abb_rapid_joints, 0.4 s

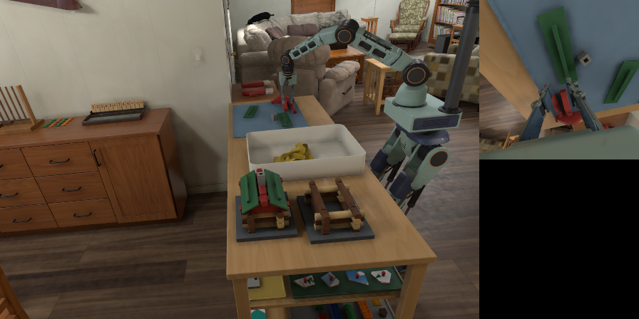R joints 22 54 -21 67 4 53 55, 552 -418 127, -1 -27 -96, 100 -2 -1, 33. Torso joints 388. Base. Camera 844 1419 764, 2 -87 -49, -100 3 -9
MoveAbsJ [21.7,53.8,-21.2,67.1,4.4,53.0,55.3], vmax, fine, tool0;
g_MoveTo 32.9;
Set_torso [388.5];
Set_base [0.0,0.0,0.0];

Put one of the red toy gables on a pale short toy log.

MoveAbsJ [30.4,64.8,-22.2,49.6,3.8,54.8,51.2], vmax, fine, tool0;
g_MoveTo 33.5;
Set_base [0.0,-0.1,0.0];
